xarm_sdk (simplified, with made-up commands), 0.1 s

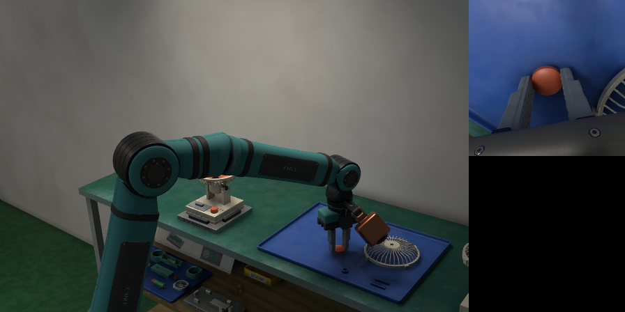R 751 -118 28, 0 0 -100, 95 -33 0, 31. Camera -291 -1006 863, 57 73 -38, 78 -63 -5
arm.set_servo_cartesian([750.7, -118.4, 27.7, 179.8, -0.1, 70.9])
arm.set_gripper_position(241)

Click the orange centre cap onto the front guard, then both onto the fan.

arm.set_servo_cartesian([774.9, -145.5, 62.4, 179.8, -0.1, 70.9])
arm.set_gripper_position(164)
